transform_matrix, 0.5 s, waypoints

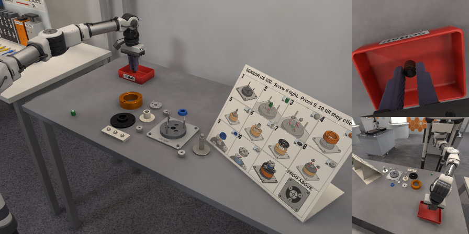R 940 9 57, 0 -1 -100, -1 100 -1, 17. Base. Camera -76 -910 693, 69 46 -57, 55 -83 0
matrix: -1.000 -0.008 -0.005 0.940 -0.008 1.000 -0.010 0.009 0.005 -0.010 -1.000 0.057; gripper: 0.017
base: 0.000 0.000 0.000

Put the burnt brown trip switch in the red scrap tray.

matrix: -1.000 -0.008 -0.004 0.940 -0.008 1.000 -0.009 0.008 0.004 -0.009 -1.000 0.028; gripper: 0.012
